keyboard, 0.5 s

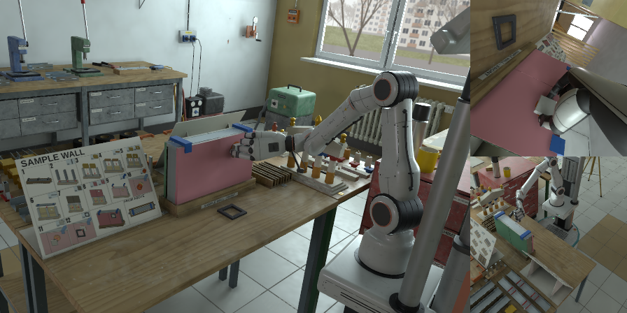R 67 556 1490, -69 25 68, -71 -1 -71, 29, tips 21 32 176, 21 101 177, 9 64 89, -15 61 80, -31 59 73. Base. Camera 759, 3 36 93, 100 -9 0

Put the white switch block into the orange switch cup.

> d15 s15 x15 B 2 0 0.0
